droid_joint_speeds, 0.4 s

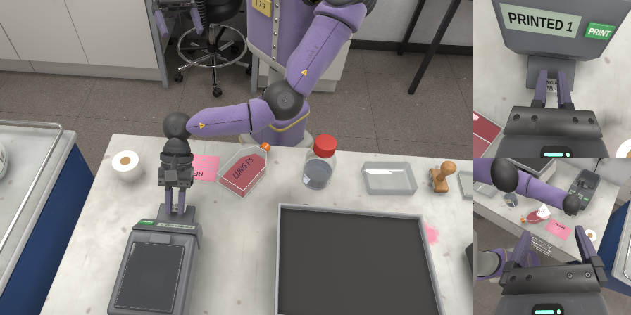R joints 29 53 -15 139 -89 62 -24, 289 -54 283, 28 85 -45, 96 -21 20, 68. L joints 49 12 -54 58 2 -79 -94, 488 161 35, 46 45 -76, 70 -71 0, 15. Torso joints 483. Camera 640 556 733, -39 -47 -79, -77 64 0

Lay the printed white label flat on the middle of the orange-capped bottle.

[-0.01, 0.00, 0.00, 0.01, 0.00, 0.00, 0.00, 0.00, -0.01, 0.03, 0.00, 0.14, 0.01, -0.11, -0.01, 0.27, 0.000]
